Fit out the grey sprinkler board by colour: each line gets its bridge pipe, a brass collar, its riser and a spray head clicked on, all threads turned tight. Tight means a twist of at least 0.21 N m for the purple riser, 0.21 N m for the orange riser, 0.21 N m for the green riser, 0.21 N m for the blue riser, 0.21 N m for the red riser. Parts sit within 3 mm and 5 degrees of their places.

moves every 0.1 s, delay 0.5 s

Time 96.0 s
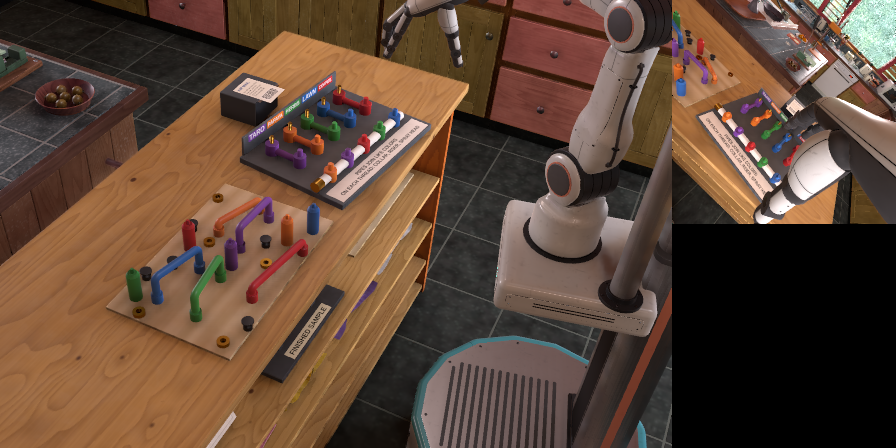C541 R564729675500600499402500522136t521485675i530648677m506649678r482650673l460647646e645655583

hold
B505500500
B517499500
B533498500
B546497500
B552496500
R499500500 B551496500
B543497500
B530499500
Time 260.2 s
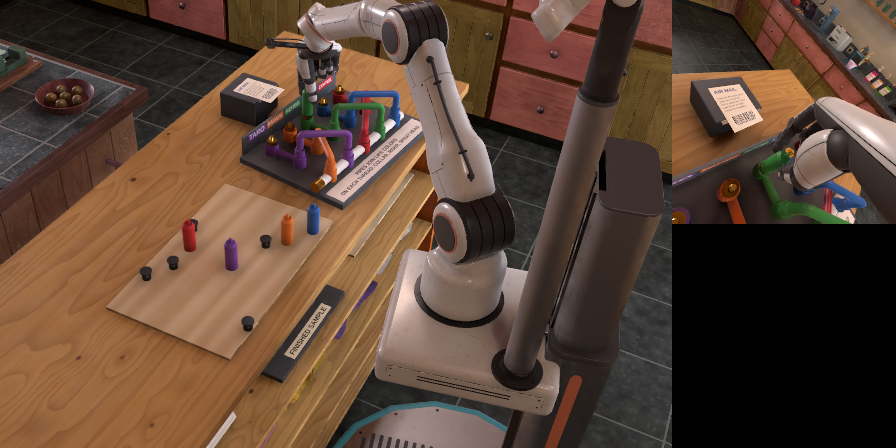C541 R496774700499600500496500600005t510548677i532585678m509563598r486559588l469558579e547667583

Rt502496500i499505500
Rt500497500i502505500
Rt493500500i508501500
Rt486505500i514496500
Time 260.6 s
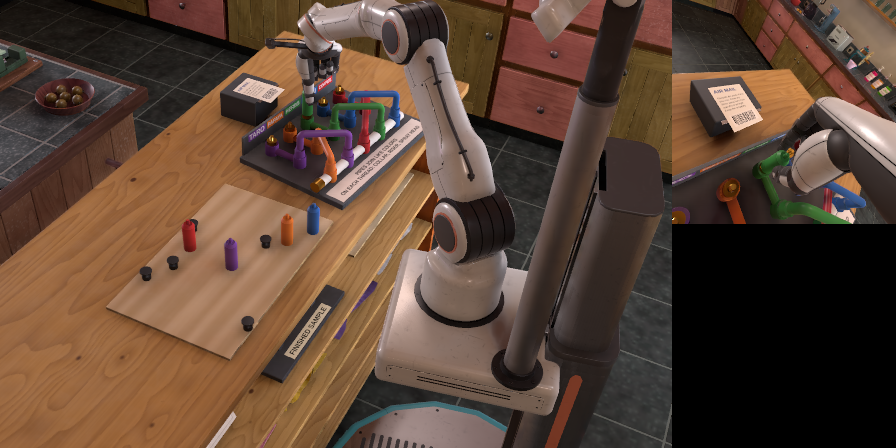C541 R497774700499600500496500600010t518544677i523588678m509563598r486559588l469558579e548667583

Rt483509500i515492500
Rt488509499i510491499
Rt497509499i503492499
Rt505509499i497491498
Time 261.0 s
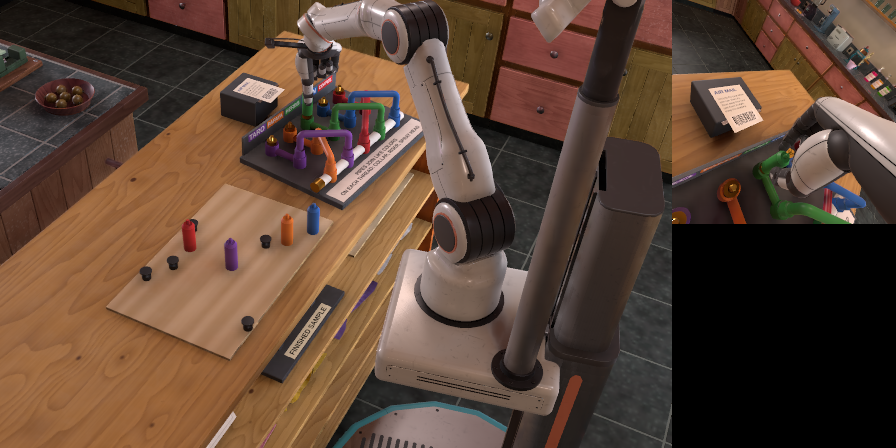C541 R496774699499600500496500600016t518541677i525592678m509563598r486559588l469558579e547667583

Rt508509499i495491498
Rt509505500i496495499
Ri496496499
Rt509504499i495497498
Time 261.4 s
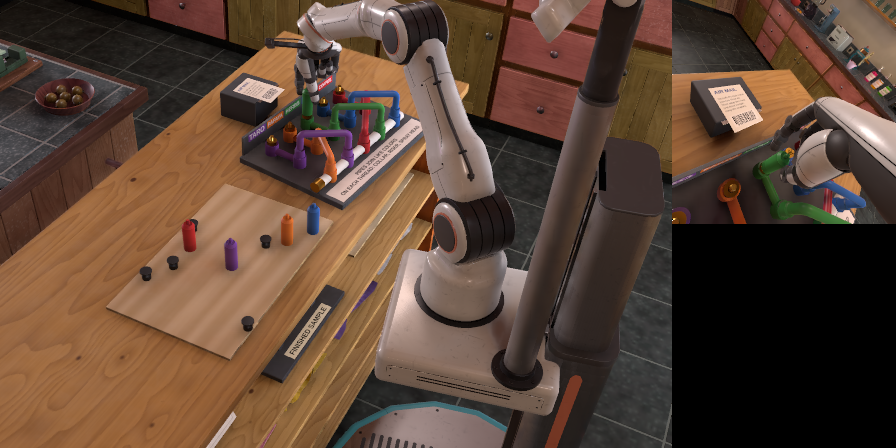C541 R496774699499600500496500600000t501551676i540582677m509563598r486559588l469558579e547667583

Rt510504499i494497498
Rt512504499i493497498
Rt513505498i493496498
Rt513506498i493495498
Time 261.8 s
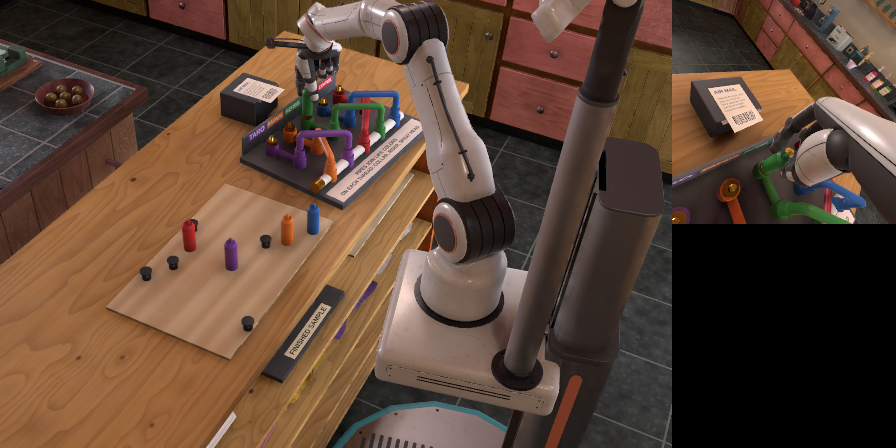C541 R496774699499600500496500600000t504552676i537580678m509563598r486559588l469558579e547667583

Rt512508498i494494498
R500499498t510509498i496493498
Rt504500500i497502500
Rt503497499i499504499
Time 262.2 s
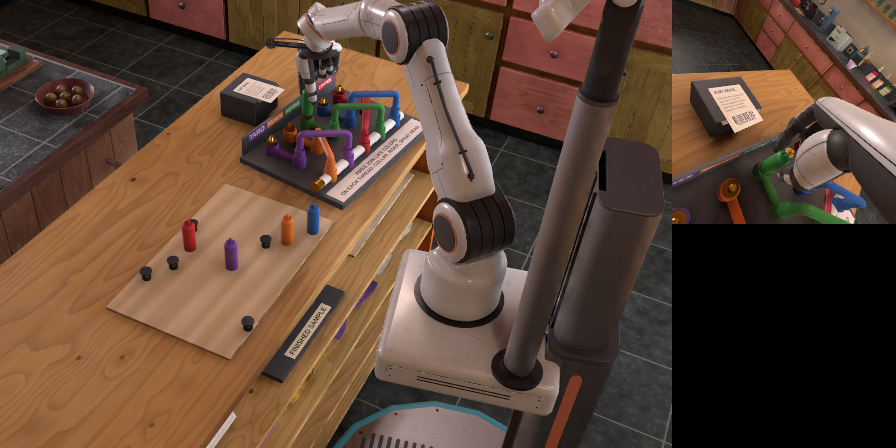C541 R496774700499600500496500600007t510546677i530586678m509563598r486559588l469558579e547667583

Rt501496499i500505499
Rt496498500i505503500
Rt488502500i512499500
Rt484508500i516493500
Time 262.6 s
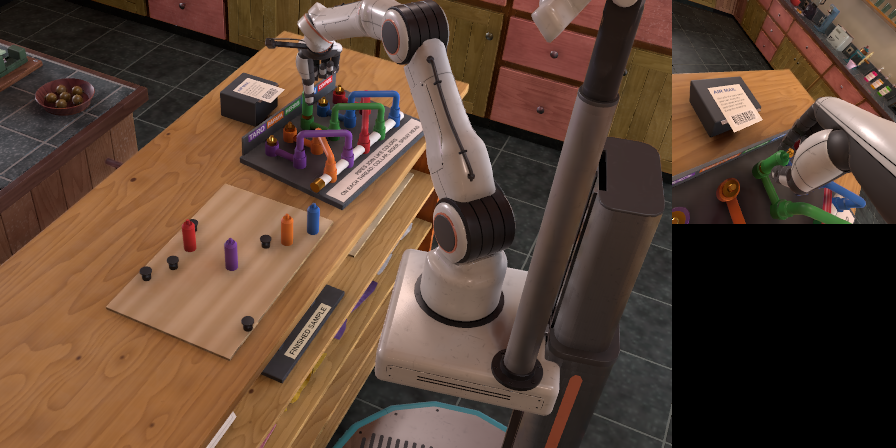C541 R497774699499600500496500600011t519544677i523588678m509563598r486559588l469558579e548667583

Rt485510500i513491500
Rt494509500i506491500
Rt502509499i498491499
Rt508509499i495490498
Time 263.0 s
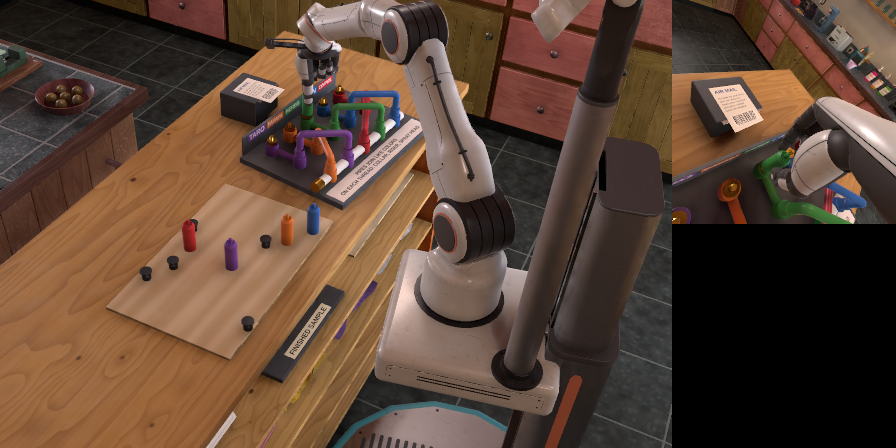C541 R496774699499600500496500600015t514541677i528592678m509563598r486559588l469558579e547667583

Rt509506500i495494499
Rt508505500
Rt508504499i496496498
Rt509504499i495497498
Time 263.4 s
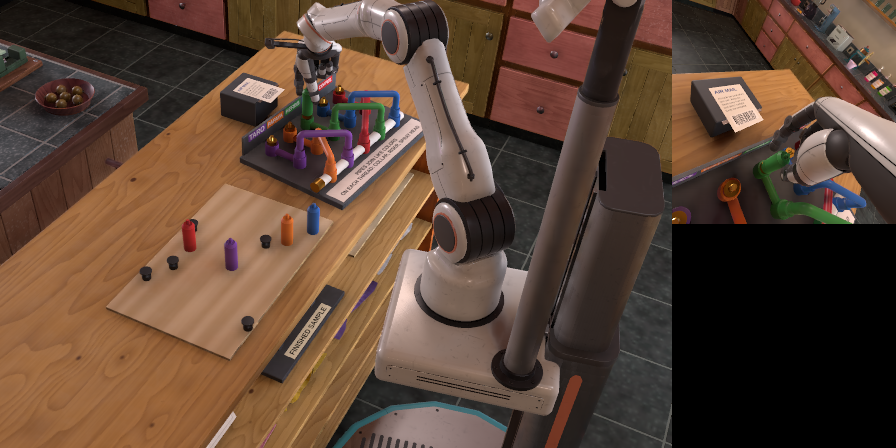C541 R496774699499600500496500600000t502552677i540581677m509563598r486559588l469558579e547667583

Rt510503498i493497497
Rt512504498i493496497
Rt512506498i492495498
Rt512507498i493494498
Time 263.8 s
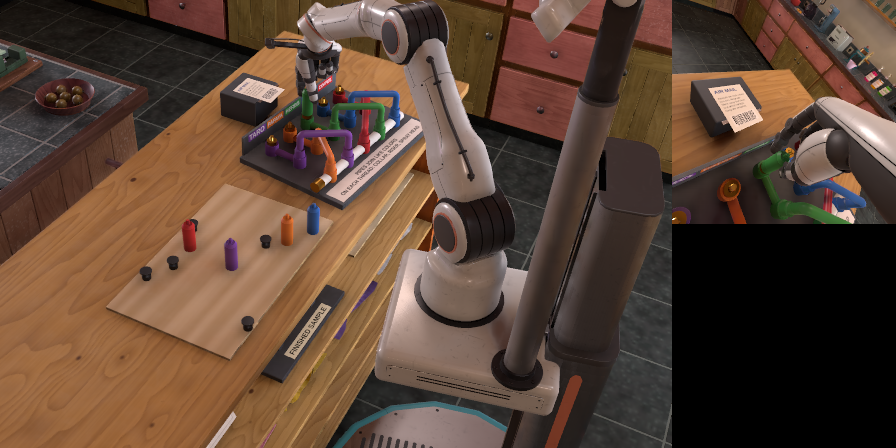C541 R496774699499600500496500600000t505552677i537581678m509563598r486559588l469558579e547667583

Rt511508498i495493498
Rt506500499i497501499
Rt503498499i499503499
Rt502496500i500505500
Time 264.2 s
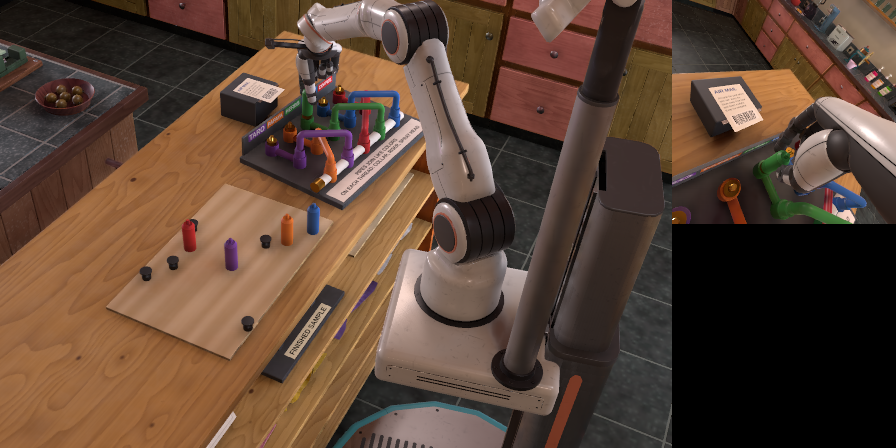C541 R496774699499600500496500600007t511546676i530586678m509563598r486559588l469558579e547667583

Rt498498500i503503500
Rt491500500i509500500
Rt484506500i514495500
Rt484509500i515491500
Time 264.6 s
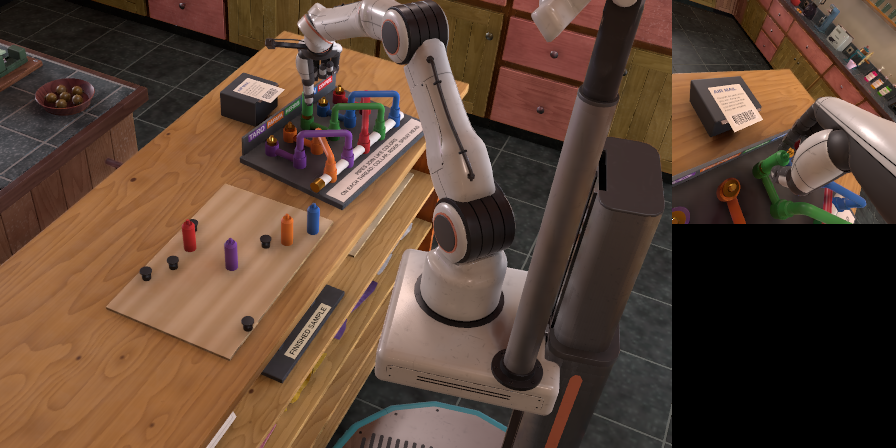C541 R496774699499600500496500600012t519543676i523590678m509563598r486559588l469558579e547667583

Rt490510500i508491500
R501499499t499509499i501492499
Rt506509499i496491498
Rt508509499i495491498
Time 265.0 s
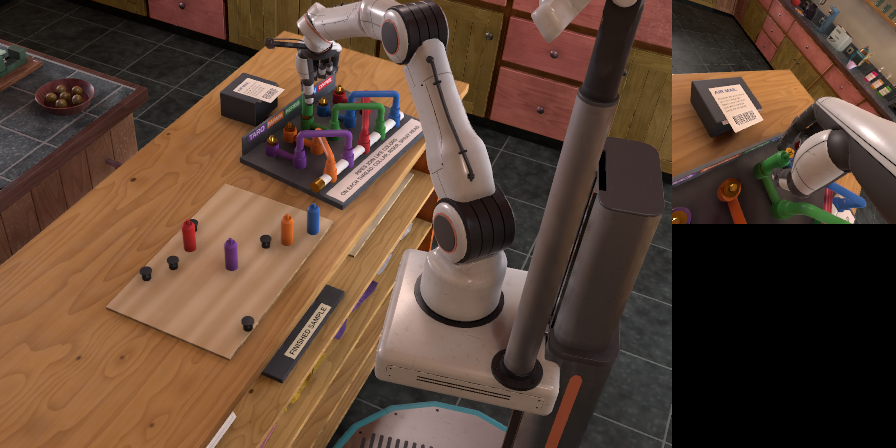C541 R496774699499600500496500600013t511542677i532591678m509563598r486559588l469558579e547667583

Rt508505500i496495499
Rt509504500i496496499
Rt510504499i495496498
Rt511504499i494497498
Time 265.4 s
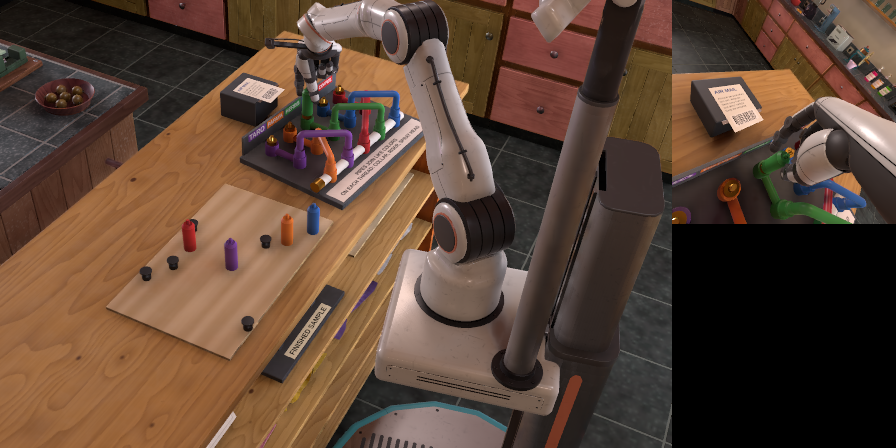C541 R496774699499600500496500600000t503553676i539580677m509563598r486559588l469558579e547667583

Rt512504498i493497497
Rt512505498i492496497
Rt512506498i493495498
Rt511508498i494493498
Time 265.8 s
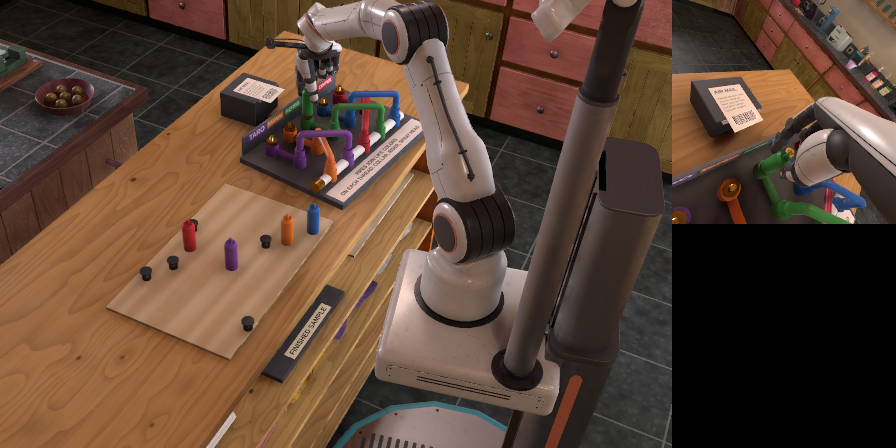C541 R496774699499600500496500600000t506551677i536582678m509563598r486559588l469558579e547667583

hold
Rt504499500i498502500
Rt502496499i499504499
Rt501496499i501504499
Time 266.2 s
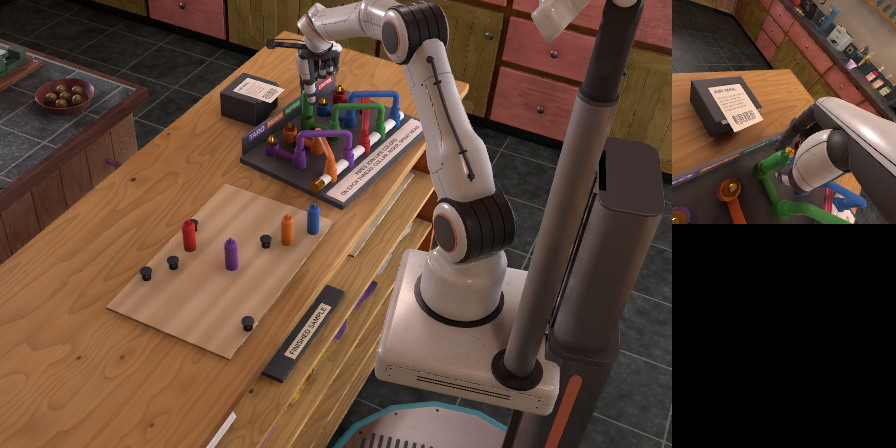C541 R496774699499600500496500600009t514545677i527587678m509563598r486559588l469558579e547667583

Rt494499500i506502500
Rt487503500i513498501
Rt483508500i515493500
Rt488510500i512491500
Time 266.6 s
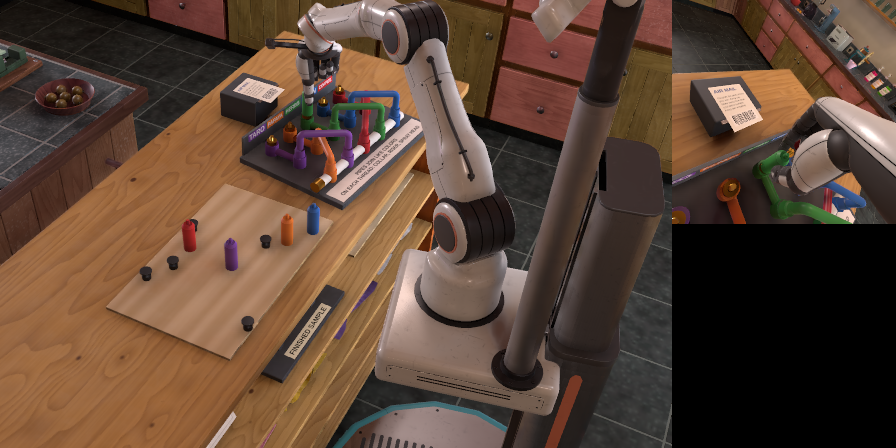C541 R496774699499600500496500600013t519543677i523590678m509563598r486559588l469558579e547667583

Rt496509499i504491499
Rt504510500i498491499
Rt507509499i494491498
Rt508506500i495494499
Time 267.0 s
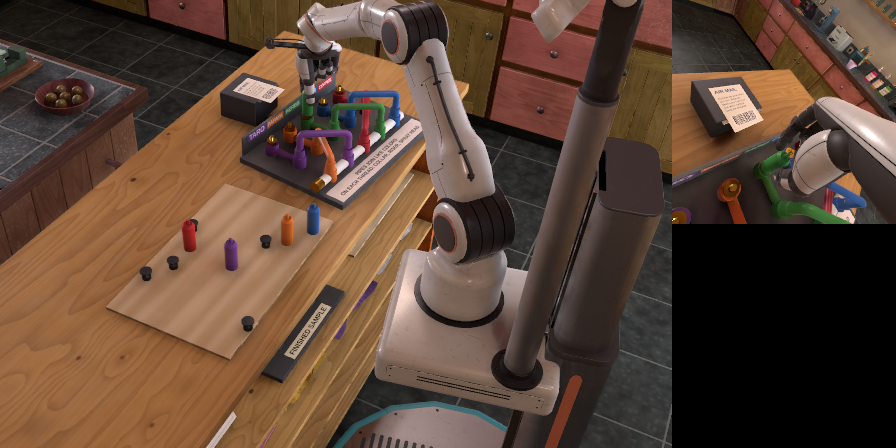C541 R496774699499600500496500600011t507544677i536589678m509563598r486559588l469558579e547667583

Rt508505499i496496498
Rt509504499i496496498
Rt510504499i495497498
Rt511504499i493497498
